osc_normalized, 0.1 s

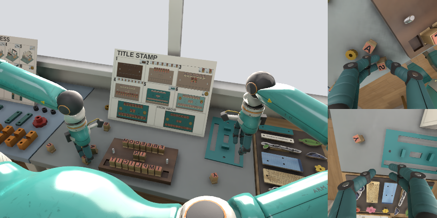R 467 -321 904, 0 0 -100, 99 15 0, 28, tips 0 -23 145, 12 22 147, -12 22 147. L 347 184 831, 0 0 -100, -63 -78 -1, 13, tips 0 15 145, 12 -14 146, -12 -16 146. Base. Camera -77 -196 1451, 76 19 -63, 25 -97 1

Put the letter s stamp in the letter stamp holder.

[0.000, 0.000, 0.000, 0.000, 0.000, 0.000, 0.55, 0.000, 0.000, 0.000, 0.000, 0.000, 0.000, 0.000, 0.000, 0.000, 0.000, 0.000, 0.000, 0.000, 0.000, 0.000, 1.00, 0.000, -0.011, -0.004, 0.000, 0.014, -0.005, 0.000, 0.012, -0.005, 0.000, 0.000, 0.000]
